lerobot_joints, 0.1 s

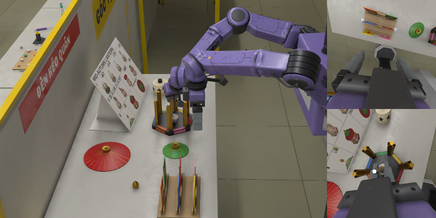R joints 108 22 47 77 -69 -93 150, 624 -273 135, 21 -55 -81, -93 -36 1, 18. L joints 144 25 38 90 -14 -90 62, 528 181 327, 0 0 -100, 0 -100 0, 94. Torso joints 815. Base. Camera 573 1544 1239, 4 -84 -54, -100 -2 -5
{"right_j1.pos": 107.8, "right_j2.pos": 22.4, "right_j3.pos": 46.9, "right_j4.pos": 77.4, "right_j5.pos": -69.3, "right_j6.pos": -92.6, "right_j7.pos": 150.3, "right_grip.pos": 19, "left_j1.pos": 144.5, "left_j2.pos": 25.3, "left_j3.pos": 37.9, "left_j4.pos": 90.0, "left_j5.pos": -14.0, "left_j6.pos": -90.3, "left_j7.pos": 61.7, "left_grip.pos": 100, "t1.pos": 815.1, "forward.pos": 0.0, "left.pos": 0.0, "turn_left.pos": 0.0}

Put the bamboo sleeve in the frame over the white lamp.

{"right_j1.pos": 104.8, "right_j2.pos": 21.6, "right_j3.pos": 46.5, "right_j4.pos": 76.1, "right_j5.pos": -71.8, "right_j6.pos": -90.1, "right_j7.pos": 150.7, "right_grip.pos": 13, "left_j1.pos": 144.5, "left_j2.pos": 25.3, "left_j3.pos": 37.9, "left_j4.pos": 90.0, "left_j5.pos": -13.9, "left_j6.pos": -90.4, "left_j7.pos": 61.7, "left_grip.pos": 100, "t1.pos": 814.4, "forward.pos": 0.0, "left.pos": 0.0, "turn_left.pos": 0.0}
